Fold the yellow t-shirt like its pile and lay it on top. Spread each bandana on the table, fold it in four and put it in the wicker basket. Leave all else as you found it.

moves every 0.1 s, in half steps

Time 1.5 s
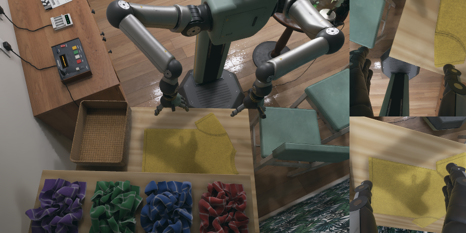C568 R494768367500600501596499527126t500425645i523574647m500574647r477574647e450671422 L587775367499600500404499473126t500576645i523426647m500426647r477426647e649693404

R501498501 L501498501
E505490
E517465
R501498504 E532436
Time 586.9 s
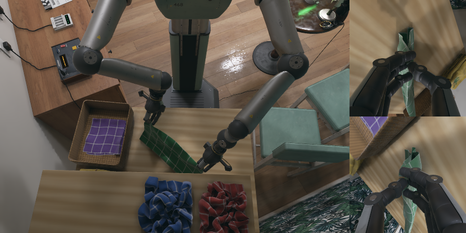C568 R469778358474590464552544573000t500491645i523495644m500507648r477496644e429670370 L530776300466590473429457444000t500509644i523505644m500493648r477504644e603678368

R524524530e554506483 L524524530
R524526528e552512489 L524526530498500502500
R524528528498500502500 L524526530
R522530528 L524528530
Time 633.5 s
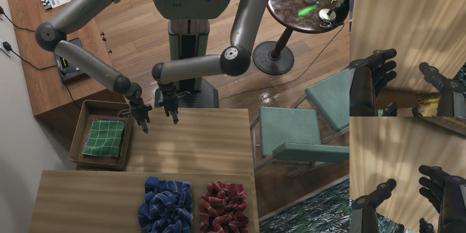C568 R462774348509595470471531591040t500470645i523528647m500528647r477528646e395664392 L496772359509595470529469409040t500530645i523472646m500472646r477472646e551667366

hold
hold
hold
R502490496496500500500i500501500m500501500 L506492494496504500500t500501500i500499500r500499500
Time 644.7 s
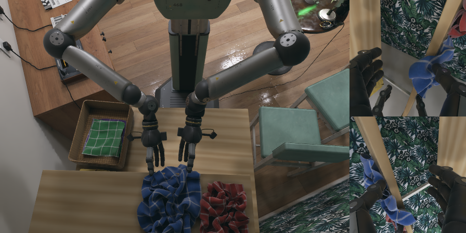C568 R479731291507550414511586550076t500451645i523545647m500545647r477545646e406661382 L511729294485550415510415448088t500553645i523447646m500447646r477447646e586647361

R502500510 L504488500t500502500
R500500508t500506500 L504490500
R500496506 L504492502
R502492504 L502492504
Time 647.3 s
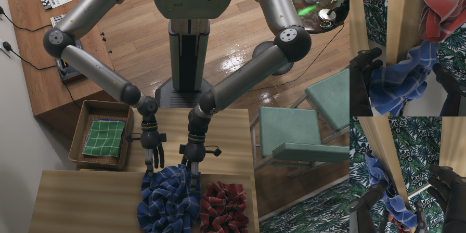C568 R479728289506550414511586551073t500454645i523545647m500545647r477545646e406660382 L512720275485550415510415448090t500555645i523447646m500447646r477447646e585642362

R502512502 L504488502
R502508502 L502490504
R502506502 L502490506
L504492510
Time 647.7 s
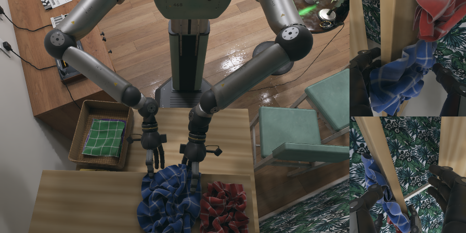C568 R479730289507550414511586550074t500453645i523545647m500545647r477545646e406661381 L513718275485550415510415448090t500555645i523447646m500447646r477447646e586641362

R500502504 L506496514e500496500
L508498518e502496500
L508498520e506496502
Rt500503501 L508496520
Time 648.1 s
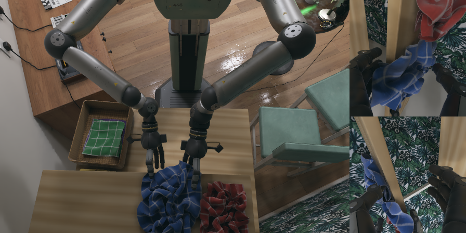C568 R479731289507550414511586550076t500451645i523545647m500545647r477545646e406661382 L514718278485550415510415449090t500555645i523447646m500447646r477447646e587639362

R502500504 L508496522
R502500506t500504501 L508490518
R502502508 L506486514
R500500510t500505500 L506484514
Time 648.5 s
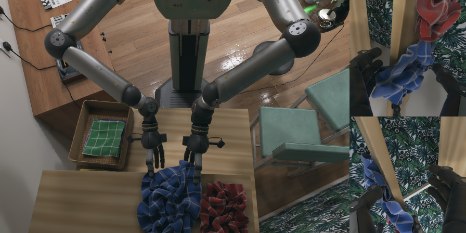C568 R480731289506550414511586550076t500451645i523545647m500545647r477545646e406661382 L515716282485550415510415449090t500555645i523447646m500447646r477447646e589638363

R500500510 L506484514
R502500510t500506500e506494496 L508484516
R502502510t500506500e502494496 L508488518
R502500508 L510490520
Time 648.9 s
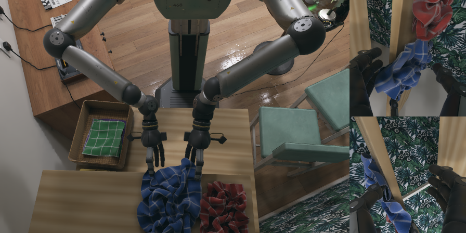C568 R480731291507550414511586550075t500451645i523545647m500545647r477545646e406660382 L516713285485550415510415448090t500555645i523447646m500447646r477447646e592636364

R500502508t500507499 L510492522
R500502508 L508494522
R500500508 L506496522
R500498508t500507500 L506500522
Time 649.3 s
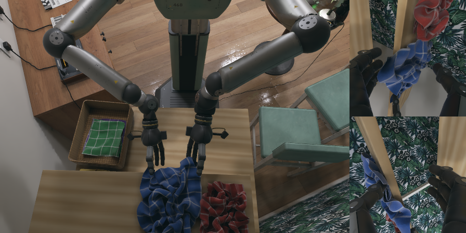C568 R480731292507550414511586550075t500452645i523545647m500545647r477545646e405660382 L518712289485550415510415448090t500555645i523447646m500447646r477447646e594635364

R502496506 L508504520
R502494506 L506508520
R502490504 L506508520
R500488504 L504508518
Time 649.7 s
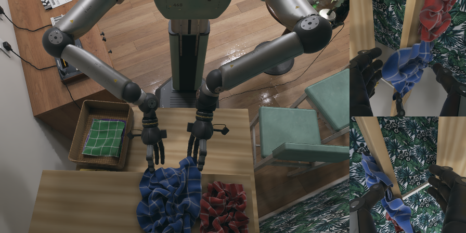C568 R480730293507550414511586551071t500456645i523545647m500545647r477545646e405660383 L519713293485550415510415448090t500555645i523447646m500447646r477447646e596636365

R500488504t500499500 L502508514
R502492504t500496500 L502504508
hold
R502498502t500496500
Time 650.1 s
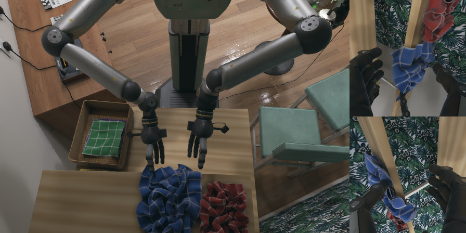C568 R480728293507550414511586551071t500456645i523545647m500545647r477545646e404660383 L520715295485550415510415448090t500555645i523447646m500447646r477447646e596636364

hold
hold
L500498504
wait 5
R500496502t500503500i500497500m500497500r500497500 L502508502t500496500i500503500m500504500r500503500
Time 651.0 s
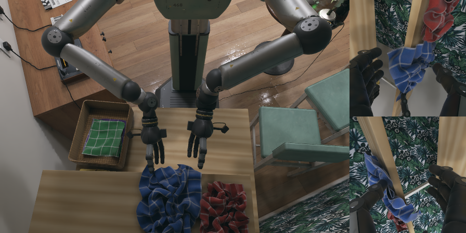C568 R479729293507550414511586551073t500454645i523545647m500545647r477545646e404660383 L519715295485550415510415448090t500555645i523447646m500447646r477447646e596636364

R498492502t500507500i500494500m500493500r500493500 L500520502t500497500i500501500m500502500r500501500
R496490500t500510500i500490500m500490500r500490500 L496528500t500494500i500503500m500503500r500503500e484512494
R494490500t500512500i500489500m500489500r500489500 L496532496t500498500i500503500m500502500r500503500
R492488498t500503500i500499500m500499500r500499500 L496526490i500502500r500502500
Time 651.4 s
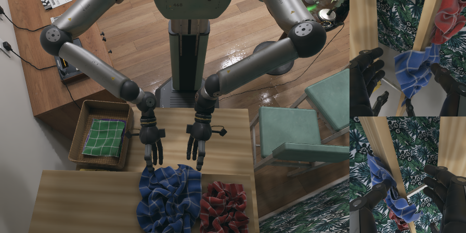C568 R478727292507550414511586551054t500463645i523535647m500535647r477535646e404659383 L519722294485550415510415448083t500551645i523450646m500450646r477450646e594639363

R492488496t500507499i500497499m500497499r500497499 L496520486t500496500i500503500m500504500r500503500
R492488494t500501500i500498500m500498500r500498500 L496516480t500499500i500502500m500502500r500502500
R492488494i500499500m500499500r500499500 L496512474t500498500i500502500m500502500r500502500
R494488492t500504500i500497500m500497500r500498500 L496504472t500494500i500504500m500504500r500504500
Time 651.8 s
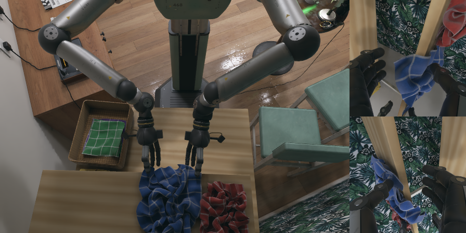C568 R476725291507550414511586551051t500465645i523534647m500534647r477534646e402658384 L517725289486550415510415448080t500550645i523452646m500452646r477452646e591642363

R494488490t500501500i500499500m500499500r500499500 L498500474t500499500i500500501m500499500r500500501
R494488490t500501500 L502496474t500501500i500499500m500499500r500499500
R496488490t500505499i500497500m500497500r500497500 L502494476
R500488490t500501500i500498500m500498500r500498500 L502490486
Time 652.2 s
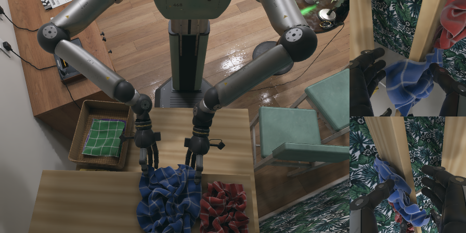C568 R475723288507550414511586551048t500467645i523533646m500532646r477533646e402657384 L517725283485550415510415448078t500549645i523452647m500453646r477452647e589642362

R502488492t500504500 L502488496
R502488496t500499500 L502484500
R502488498 L502480502
R502490500 L502482506
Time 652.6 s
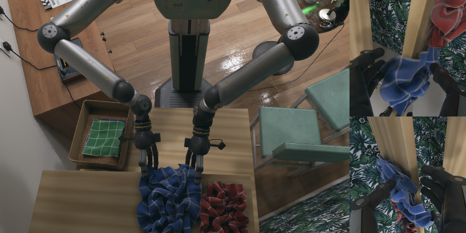C568 R475721286507550414511586551045t500468644i523531647m500531647r477531646e403656384 L517722282485550415510415448079t500549645i523452646m500452646r477452646e590641363

R502492502 L502486512
R502492502 L502488516
R500492502 L502486516e500490502
R500492502 L502484516
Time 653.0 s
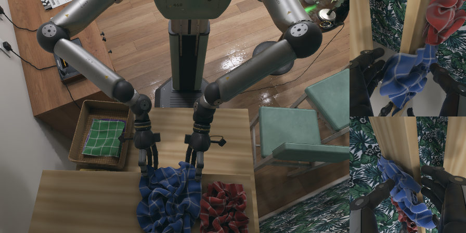C568 R474719286507550414511586551046t500468644i523531647m500531647r477531646e402656384 L517719284485550415510415448079t500549645i523452646m500452646r477452646e591639363

L502484514
R502494502 L502484512
L502484512
R502494502 L502484510
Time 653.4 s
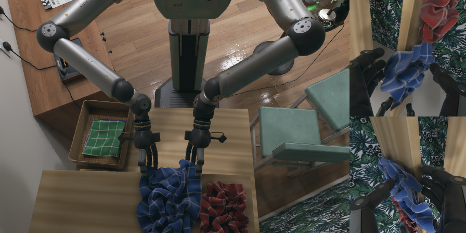C568 R474719286507550414511586551046t500468644i523531647m500531647r477531646e402656384 L517716287485550415510415448079t500549645i523452646m500452646r477452646e592637364

L500484508
R502496504 L502486508
R502496504 L502490506
hold
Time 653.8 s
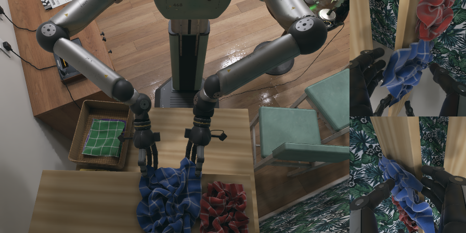C568 R474718286507550414511586551046t500468644i523531647m500531647r477531646e402655384 L517714288485550415510415448079t500549645i523452646m500452646r477452646e593636364

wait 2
R502500504t500503500i500497500m500497500r500497500 L502498504t500496500i500504500m500504500r500504500
Rt500504500i500495500m500495500r500496500 L502500508t500495500i500505500m500506500r500505500
R502502506r500496500 L502502508i500505500r500505500
R502502506t500504500i500495500m500495500r500496500 L502502508i500505500m500505500r500505500
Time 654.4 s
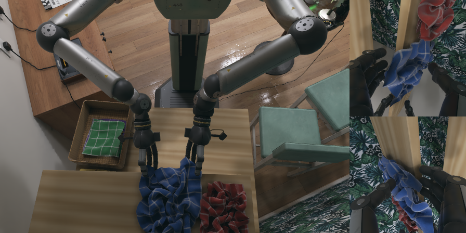C568 R475719287507550414511586551039t500470644i523528646m500527646r477528646e402656384 L517714288485550415510415448071t500546645i523456646m500457646r477456646e593636364

R502502506t500504500i500495500m500495500r500496500 L502502508t500498500i500505500m500505500r500505500
R502502506t500504500i500495500m500495500r500496500 L504502506t500498500i500505500m500505500r500505500
R502502506t500504500i500495500m500495500r500496500 L504502506t500496500i500505500m500505500r500505500
R504502506t500504500i500495500m500495500r500496500 L502502508t500495500i500505500m500505500r500505500
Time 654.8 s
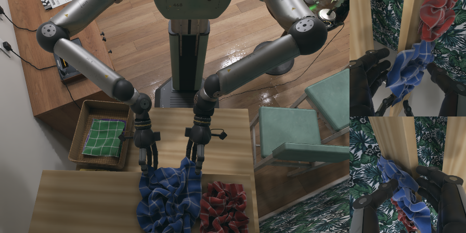C568 R475720287507550414511586551030t500474644i523522646m500522646r477524646e402656385 L517715289485550415510415448064t500544645i523461646m500462646r477461646e593636364

Rt500504500i500495500m500495500r500496500 L502502508t500495500i500505500m500505500r500505500
R502502506t500504500i500495500m500495500r500496500 L502502508t500495500i500505500m500505500r500505500
R502502506t500504500i500495500m500495500r500496500 L502502508t500495500i500505500m500505500r500505500
R502504506t500504500i500495500m500495500r500496500 L500502506t500495500i500505500m500505500r500505500
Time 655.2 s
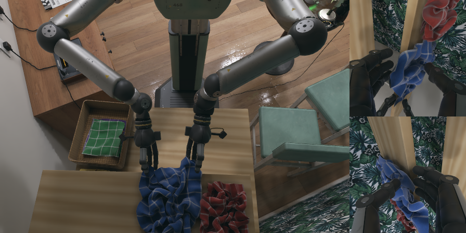C568 R475720288507550414511586551021t500478644i523517647m500517646r477520646e402656385 L517716290485550415510415448055t500539645i523466647m500467646r477466647e593637364

R502504506i500495500m500495500r500496500 L500504506t500495500i500505500m500505500r500505500
R502504506t500504500i500495500m500495500r500496500 L500504506t500495500i500505500m500505500r500505500
R502502506i500495500m500495500r500496500 L502504506t500495500i500505500m500505500r500505500
R502502506t500504500i500495500m500495500r500496500 L502502506t500495500i500505500m500505500r500505500
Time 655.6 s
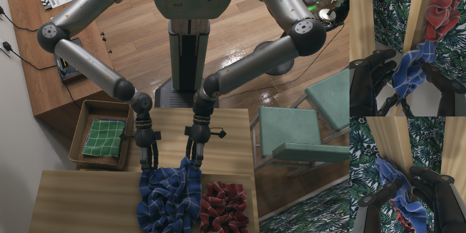C568 R475722289507550414511586551011t500482644i523511647m500511647r477515646e402657385 L517717291485550415510415448043t500534645i523472647m500473646r477472647e593637364

Ri500495500m500495500r500496500 L502502506t500495500i500505500m500505500r500505500
Rt500504501i500495500m500495500r500496501 L500504506t500495500i500505500m500505500r500505500
Rt500504501i500495500m500495500r500496501 L500504506t500495500i500505500m500505500r500505500
Rt500504500i500495500m500495500r500495500 L502504506t500495500i500505500m500505500r500505500
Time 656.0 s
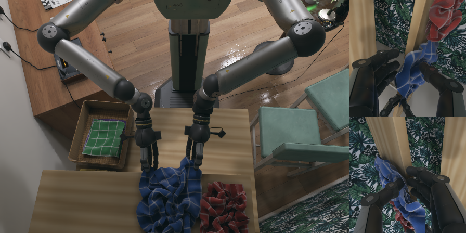C568 R475722289507550414511586551002t500486645i523506647m500505647r477511647e402657385 L517718292485550415510415448032t500529645i523477647m500479646r477477647e593638363

Rt500505500i500495500m500495500r500494500 L502504506t500495500i500505500m500505500r500505500
Rt500506500i500496500r500494500 L502502506t500495500i500505500m500505500r500505500
Rr500494500 L500502506t500495500i500505500m500505500r500505500
Rt500502499m500497499r500494500 L500504506t500495500i500505500m500505500r500505500
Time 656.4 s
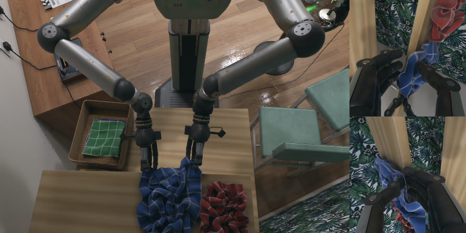C568 R475722289507550414511586551000t500488646i523501647m500505648r477504647e402657385 L517719292485550415510415448021t500523645i523483647m500484646r477483647e592639363

Rt500507497i500497499m500493497r500497499 L500504506t500495500i500505500m500505500r500505500
Rt500511495i500495498m500490496r500496498 L500502506t500495500i500505500m500505500r500505500
Rt500514494i500494497m500489495r500496497 L502502506t500495500i500505500m500505500r500505500
Rt500514494 L502502506t500495500i500505500m500505500r500505500
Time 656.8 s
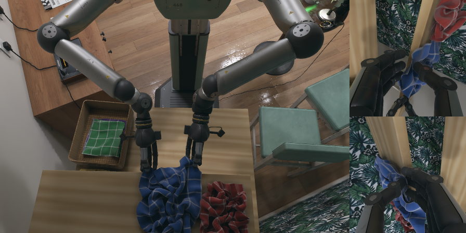C568 R475722289507550414511586551000t500489646i523498646m500505648r477500646e402657385 L517720293485550415510415448012t500519645i523488647m500489647r477488647e592640363

L502502506t500495500i500505500m500505500r500505500
Lt500495500i500505500m500505500r500505500
Lt500495500i500505500m500505500r500505500
Lt500495500i500505500m500505500r500505500
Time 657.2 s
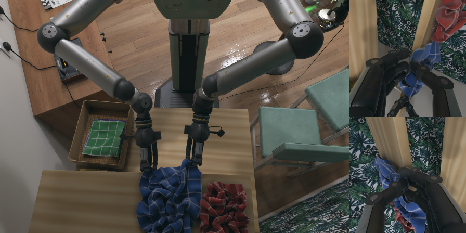C568 R475722289507550414511586551000t500490645i523495644m500507649r477498644e402657385 L517721293485550415510415448001t500513645i523494647m500494647r477494647e592640363

Lt500494500i500505500m500506500r500505500
Lt500494499i500505500r500505500
Lt500495499m500504499
Lt500492497i500503499m500507497r500503499
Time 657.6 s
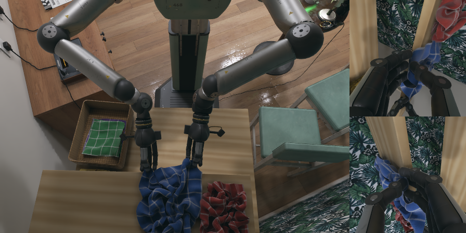C568 R475722289507550414511586551000t500491645i523495644m500507649r477498644e402657385 L517721293485550415510415448000t500512646i523499647m500494649r477499647e592640363

Lt500488495i500504498m500510496r500504498
Lt500485493i500505497m500511495r500505497
hold
Lm500512495
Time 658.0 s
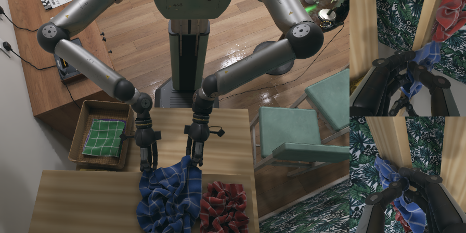C568 R475722289507550414511586551000t500491645i523495644m500507649r477498644e402657385 L517721293485550415510415448000t500509645i523504644m500492649r477503645e592640363

hold
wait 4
R502492504 L500492502
R502486508 L500484504e496492500
R500478510 L500478506e496486502
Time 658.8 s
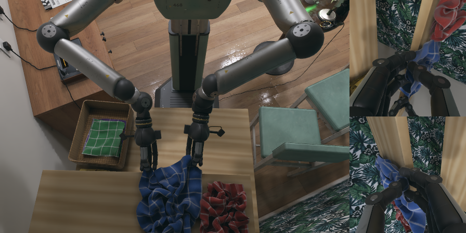C568 R475721289507550414511586551000t500491645i523495644m500507649r477498644e402657385 L517720293485550415510415448000t500509645i523505644m500492649r477504644e592639363

R500470510 L498472506
R498464510 L498464506
R498458510 L498458506
R496452512e496478506 L498452504
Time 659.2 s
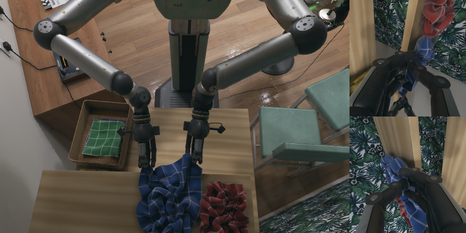C568 R474715291507550414511586551000t500491645i523495644m500507649r477498644e400654386 L516714294485550415510415448000t500509645i523505644m500492649r477504644e593635364

R494448512e494474504 L496446504
R492444512e494476506 L496444506
R490442512e494476508 L494440506
R488440512 L494440504
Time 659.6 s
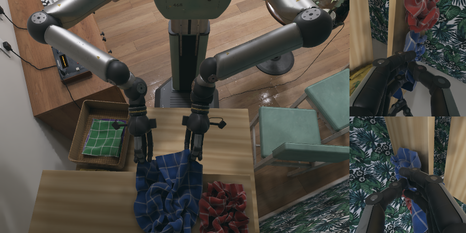C568 R472702293507550414511586551000t500491645i523495644m500507649r477498644e398648389 L515701295485550415510415448000t500509645i523505644m500492649r477504644e593629366

R488440510 L494440504
R488442512 L496442504
R488442512 L500442506
R488442514496498502500 L502442508496502500500e504470512
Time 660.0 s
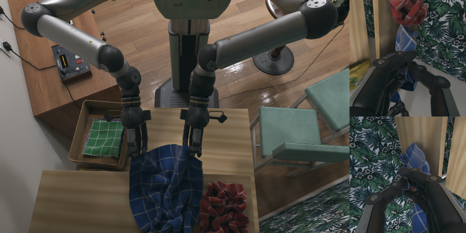C568 R469689295507550414511586551000t500491645i523495644m500508649r477498644e395643392 L513688295485550415510415448000t500509645i523505644m500492649r477504644e593623368

R488446516492498502500 L502442508492504500500
R490446518488496502500 L504444510490506498500
R490446520488496502500 L504446512488508498500
R490444520488496502500 L504446514486508498500
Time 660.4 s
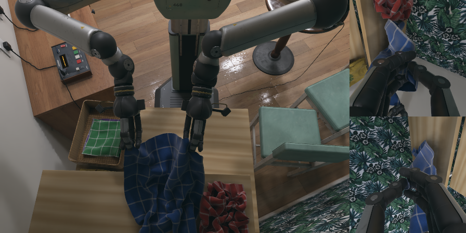C568 R466679298508544411509589545000t500491645i523495644m500508649r477498644e391641397 L514677297482545412508412453000t500509645i523505644m500492649r477504644e597617371

R490446520486494502500e478490530 L506444516486508500500
R488446522486494502500 L506444518486510500500
R490446524486494502500 L506446520486510498500
R490444526486494502500 L508446522486508498500e524478522
